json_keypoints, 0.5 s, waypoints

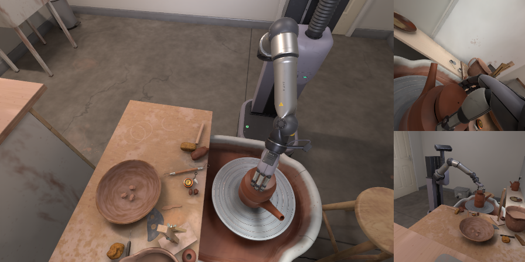R 653 -148 151, 13 4 -99, 91 -39 10, 79, tips 13 -12 103, 18 79 105, 3 81 105, -11 79 102. Camera 935 -310 819, -54 -13 -83, -19 98 -2
{"arm": {"points": [637.2, -152.7, 269.5, 607.3, -128.4, 145.5, 698.0, -167.2, 155.6], "thumb": [12.9, -11.7, 102.8], "index": [17.8, 79.0, 105.0], "middle": [3.4, 81.2, 104.9], "ring": [-10.6, 79.2, 101.8]}}

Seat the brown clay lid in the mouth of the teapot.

{"arm": {"points": [636.3, -152.1, 257.3, 613.7, -130.5, 134.0, 690.5, -164.0, 142.9], "thumb": [12.4, 8.4, 106.8], "index": [17.7, 67.0, 105.9], "middle": [3.4, 72.8, 105.4], "ring": [-10.5, 75.8, 102.0]}}
